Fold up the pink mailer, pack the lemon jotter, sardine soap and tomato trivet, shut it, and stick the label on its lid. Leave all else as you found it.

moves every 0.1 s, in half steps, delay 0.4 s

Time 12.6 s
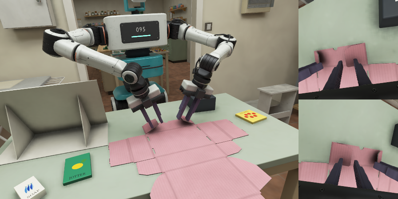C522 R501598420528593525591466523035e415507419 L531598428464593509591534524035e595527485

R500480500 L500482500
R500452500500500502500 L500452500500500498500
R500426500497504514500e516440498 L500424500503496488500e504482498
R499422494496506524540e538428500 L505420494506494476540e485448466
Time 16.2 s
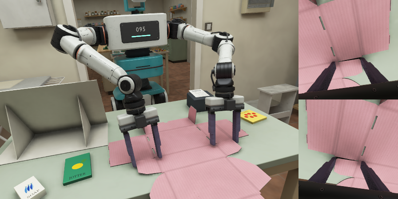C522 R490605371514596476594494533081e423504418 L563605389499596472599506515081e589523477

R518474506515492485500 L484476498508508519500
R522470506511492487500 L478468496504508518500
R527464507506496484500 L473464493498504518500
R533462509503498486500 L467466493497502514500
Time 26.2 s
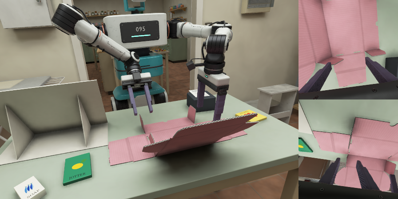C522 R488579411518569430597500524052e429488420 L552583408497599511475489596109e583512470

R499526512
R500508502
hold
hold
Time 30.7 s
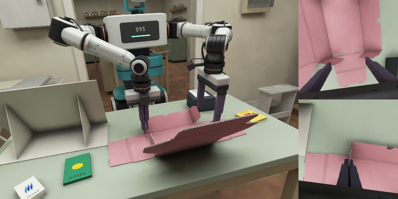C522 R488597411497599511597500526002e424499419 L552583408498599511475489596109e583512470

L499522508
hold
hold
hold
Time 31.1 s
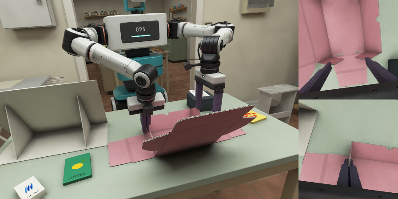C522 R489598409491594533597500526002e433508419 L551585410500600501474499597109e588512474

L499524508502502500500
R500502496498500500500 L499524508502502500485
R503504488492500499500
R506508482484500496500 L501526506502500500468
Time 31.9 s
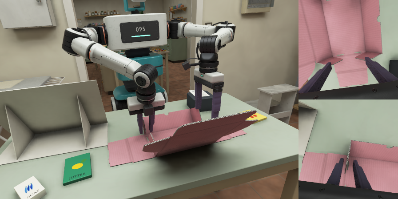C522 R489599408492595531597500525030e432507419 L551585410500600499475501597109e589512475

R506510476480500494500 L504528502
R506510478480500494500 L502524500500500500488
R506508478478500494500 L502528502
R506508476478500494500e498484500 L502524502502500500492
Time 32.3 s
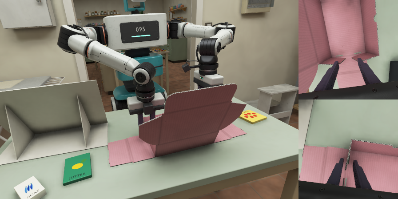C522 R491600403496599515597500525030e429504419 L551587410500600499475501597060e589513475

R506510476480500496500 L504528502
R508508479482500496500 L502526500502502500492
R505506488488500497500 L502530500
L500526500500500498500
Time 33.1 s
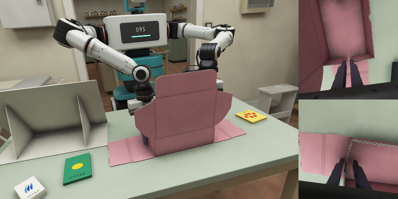C522 R493603395503599487597500525030e427500419 L551591411500600500475500597012e589515475

R500504496
hold
R500504496
hold
hold
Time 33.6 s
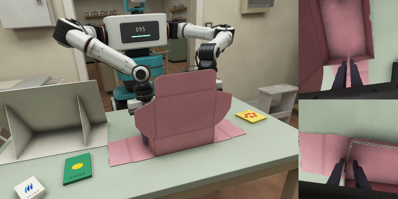C522 R493603395504599486597500525030e427500419 L551591411501600499474501597011e589515475

R498502496500498500500
R499502494500496500470
R498502496
hold
hold
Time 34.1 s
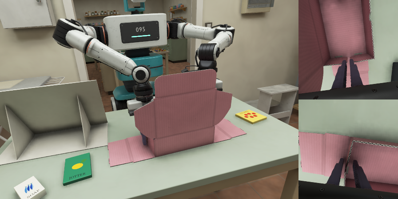C522 R493604394504599486597500525030e427500419 L551591411500600499474501597011e589515475

hold
hold
L502520500
L502490500
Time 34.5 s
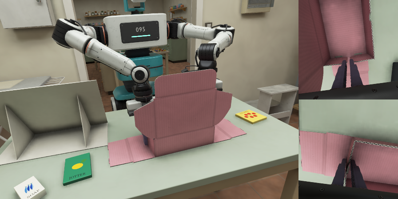C522 R492604394504599486596500527005e426500419 L551591411500600499474501597011e589515475

L504460504500504502489
L514450519491516507500
L528462539483530510500
L542480544481536512500
L549492537481536514500
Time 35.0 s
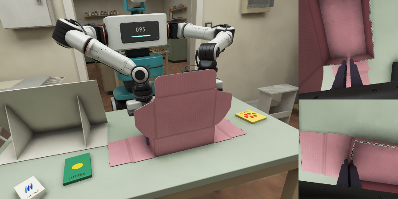C522 R492604394504599486596500527003e426500419 L551590411501600500474500597014e589515475

L556506526481536514500
L559514516481536514500
R500502500502500496500 L561520510481536514500
R500502500503500492500 L562522508481536512500
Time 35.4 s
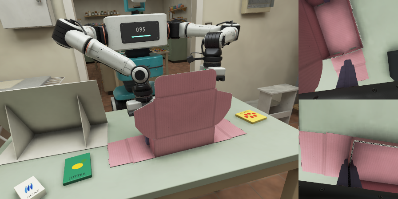C522 R492604394504599486596500527003e426500419 L556582417493599490493510599000e601512488

R498502500503500488500 L560524506481536512500
R498502500503500488500 L560522504481536514500
R498502500503500486500 L562524504479536514500
R500502498503500486500 L562524506479536512500
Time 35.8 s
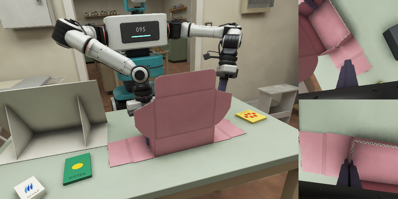C522 R492604394505599487596499527003e426500419 L569584422478595479517525595000e611515506

R500502498 L560524506479536512500
L554522503481534512500
L534516501487520507500
hold
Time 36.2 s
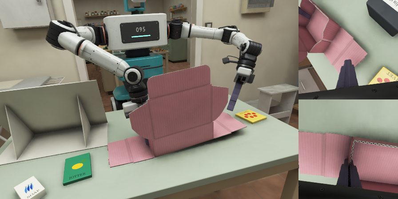C522 R492604394513598489596490527003e420501419 L582589423462588473538542582000e613518516

L500500500500502498500
hold
hold
hold
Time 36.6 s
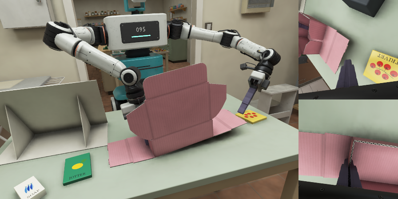C522 R492604393516598490596487527003e417501419 L593593424449581471550556566000e612523515

hold
L491516493
L479532486e494508483
L475540486
L477532484
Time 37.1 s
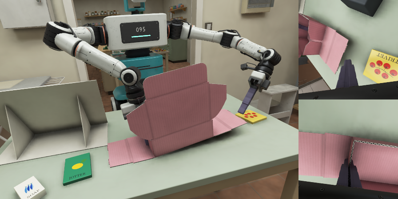C522 R492604393516598490596487527003e418501419 L593593424449581471551555566000e612523515

R500502500500500504500 L475508488498502498500
R502502500497500510500 L471480491496506498500
R502502500497500512500 L469458491494508497500
R504502502497500512500 L463446490494510497515
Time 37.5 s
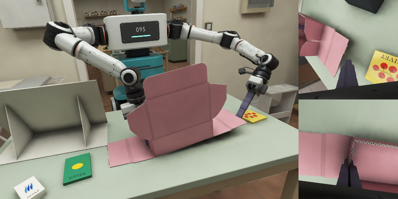C522 R492604393516598490596487527003e418501419 L591598422449581472551555566000e611525512

R504502502499500510500 L467438493494510499500
R504504502499500508500 L472438497494510501530
R500506502 L465456493492510503500
R500508502 L449482487491510505540
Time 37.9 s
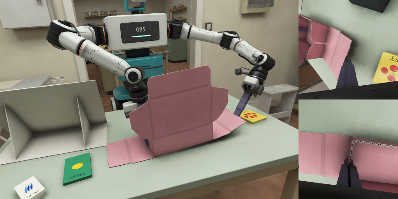C522 R492604393509599488596494527003e422501418 L584596420449581471554556562000e611524512

L441500484491510507539
L441508482491508507524
L445514485492508503500
L447516487492510497500e492506481
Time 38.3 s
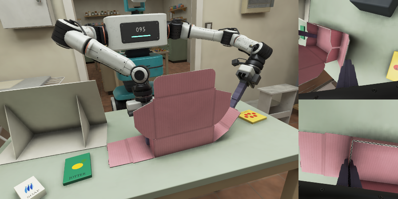C522 R492604394504599486596500527003e426500418 L577584418448580471559559555003e612521512

L451514487492510495500
L455508488492510497500
L461506488492512495500
L465506489491514493500
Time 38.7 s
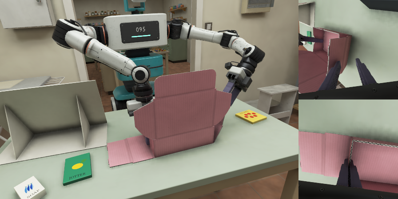C522 R493604394504599486596500527003e426500419 L566585415443576469560564548049e610524509

L463506490489516493500
L459506490487518493500
L459510490489516491500
R500508500 L463518490493512489500
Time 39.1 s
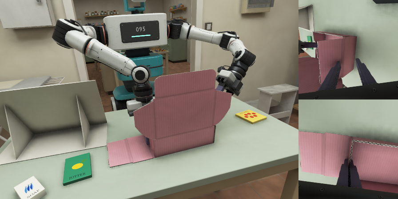C522 R493604394504599486596500527003e426500419 L555587412443576469566565538049e608525505

L474526495502508482500
L486530497506504476496
L496530500509500471500
L502530500509498469488
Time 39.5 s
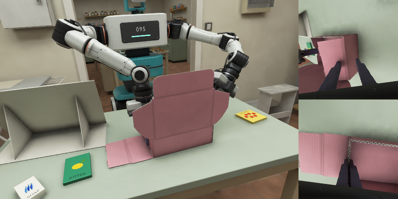C522 R492604393504599486596500527003e426500418 L549588410443577469573564526048e606526502

L506526501509500467500
L510526501509500465489
L512524501510498463500e472474453
L512518501509498465500e468476453
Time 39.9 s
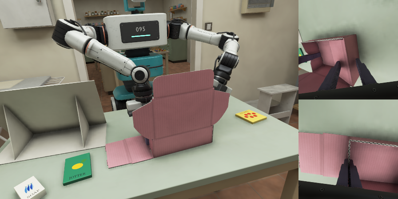C522 R492604393504599486596500527003e426500418 L544593409456586474584550523049e603525495

L518510502509500469500
L522502504506500475500
L520496504504500482500
L518496504503500488500
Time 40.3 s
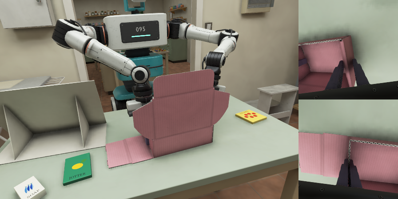C522 R492604393504599487596500527003e426500419 L545597409476595479592529525029e598520486

L514496503
L508498501502500496500
hold
R494508499
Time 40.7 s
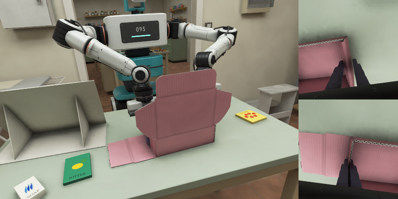C522 R493604394504599487596500527003e427500419 L548598410498599484596507527029e594517480

L504500500500500500471
hold
hold
hold
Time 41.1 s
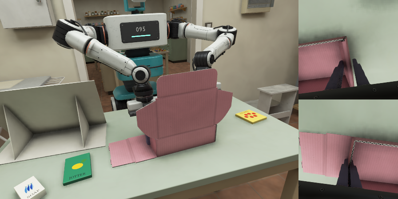C522 R493604394504599487596499527003e427500419 L549598410501599486596503527029e593516479

hold
hold
L504500500500500498500
L500508500503500486500
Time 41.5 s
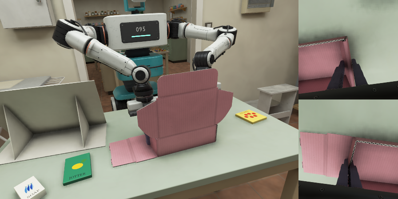C522 R493604394504599487596499527003e427500418 L549598410500599485596504527022e593516479

L498516500508500475500
L502522500509502469500
L506526503509502469500
L506528505508502477500
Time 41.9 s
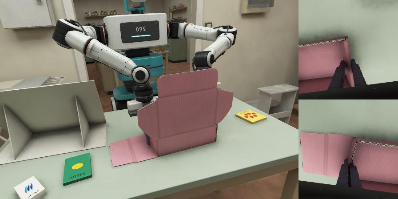C522 R493604394504599487596500527003e427500419 L550598410501599486596503527021e593516479

L504528504
L500530502499502506500
L496532502496502520500
L496530502496502520500
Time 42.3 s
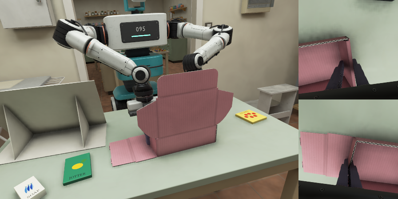C522 R493604394504599487596500527003e427500418 L550598410519598490595485527029e586515472

L496530502499502510500
L500528502505502490500
L504528504510502475500
L506526505511502471500
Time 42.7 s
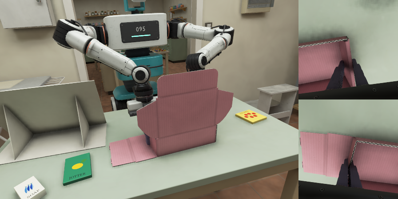C522 R493604394504599487596500527003e427500418 L549599410509599487596495527025e588516475

L506524505508502475500
L504522504508502483500
hold
hold
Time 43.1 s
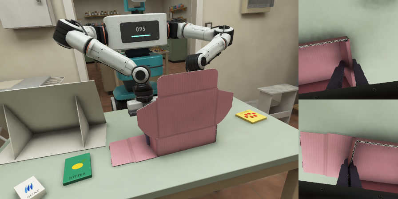C522 R493604394504599487596500527003e427500419 L549599410512599488596492527027e588516474

L500512502502502504500
L496506502499502514510
L496504502499500510507
hold
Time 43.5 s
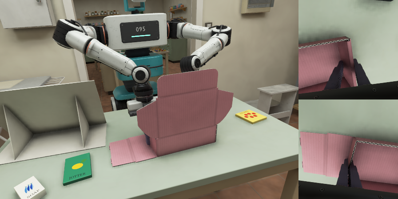C522 R493604394504599487596500527003e427500418 L550600410521597491595482527032e584516471

L496504502502502496500
hold
hold
L498500498500500502494
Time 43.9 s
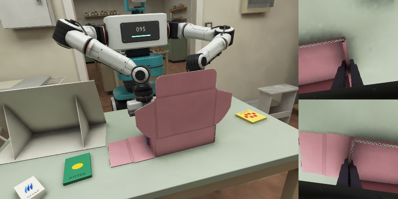C522 R493604394504599486596500527003e426500418 L550599410512599488596491527012e588516474

L488500497493500527500
L482496494487500547500
L498492498493500527500
L510494501500500498500
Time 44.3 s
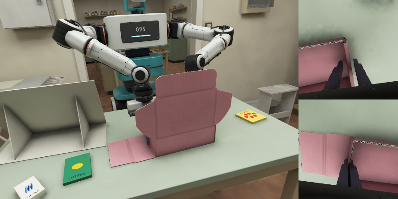C522 R493604394504599486596500527003e427500419 L549600410513598489596490526028e587516474

L512494501503500486500
L514494503503500488472
hold
hold
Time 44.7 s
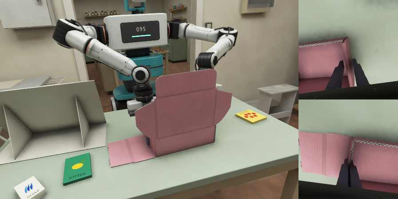C522 R493604394504599486596500527003e426500418 L548599410494598484596510526028e595518481

hold
hold
hold
L502504500500500500500
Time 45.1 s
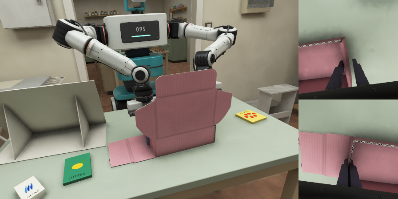C522 R493604394504599486596500527003e427500418 L550598411500599485596503527021e594516480

L498510498503500490500
L496518498506502480500
L500524500509502473500
L504530502509500469500
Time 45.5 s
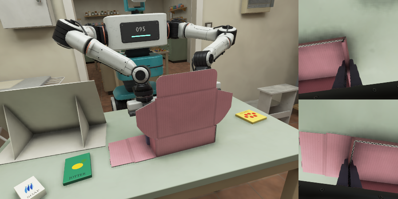C522 R493604394504599486596500527003e427500419 L550598411502599486596502527009e593516479

L504532502508500477500
L500532502
L496532502499502508500
R498508500 L492532501496502522500
